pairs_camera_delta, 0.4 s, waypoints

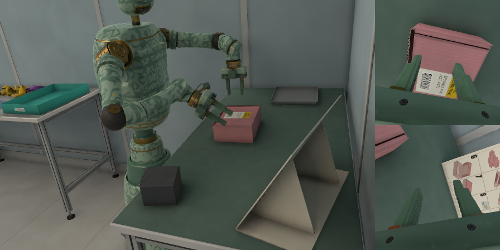R 149 -29 1196, 85 51 -10, 30 -63 -72, 50. L 226 -155 1470, 12 92 38, 93 3 -37, 50. Base. Camera 595, -12 -92 -38

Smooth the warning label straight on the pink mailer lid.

R: position x=+0 y=+0 z=+0 rotation rx=-0.1 ry=+0.0 rz=+0.0 | L: position x=+40 y=-64 z=+73 rotation rx=+0.2 ry=-0.1 rz=+0.1 | base forward=+0 left=+0 turn_left=+0.0
